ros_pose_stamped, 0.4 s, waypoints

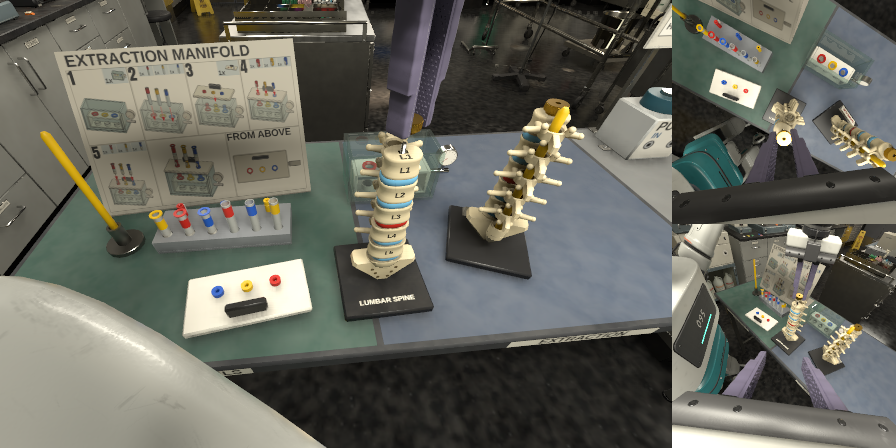R 325 -144 344, 19 69 -70, 97 -26 1, 65. L 429 121 295, 0 0 -100, 96 -29 0, 24. Base. Head 30 46. Camera 140 40 442, 60 35 -72, 50 -87 0
right_pose: {position: {x: 0.3245, y: -0.1440, z: 0.3436}, orientation: {x: -0.729, y: -0.563, z: -0.311, w: 0.234}}
right_gripper: {position: 0.0654}
left_pose: {position: {x: 0.4286, y: 0.1207, z: 0.2948}, orientation: {x: 0.802, y: 0.597, z: 0.000, w: 0.001}}
left_gripper: {position: 0.0245}
base: {forward: 0.0000, left: 0.0000, turn_left: 0.000}
head: {pan: 0.524, tilt: 0.807}

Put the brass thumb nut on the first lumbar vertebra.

right_pose: {position: {x: 0.3242, y: -0.1441, z: 0.3437}, orientation: {x: -0.729, y: -0.563, z: -0.311, w: 0.234}}
left_pose: {position: {x: 0.4284, y: 0.1208, z: 0.2889}, orientation: {x: 0.802, y: 0.597, z: -0.001, w: 0.002}}
left_gripper: {position: 0.0000}
base: {forward: 0.0000, left: -0.0001, turn_left: 0.000}
